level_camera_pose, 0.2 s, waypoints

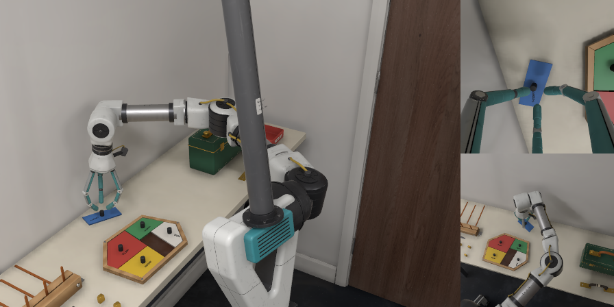R -403 1006 1391, -13 99 3, 29 6 -96, 28, tips 0 -21 199, 18 10 199, -18 10 199. Base. Camera 1861, 0 51 86, 100 0 0
R399752598487599503529506404028t500500500i500500500m500500500 B500500500

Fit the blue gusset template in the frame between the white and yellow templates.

R398753600486599503526507404029t500501500i500501500m501500500 B500499500
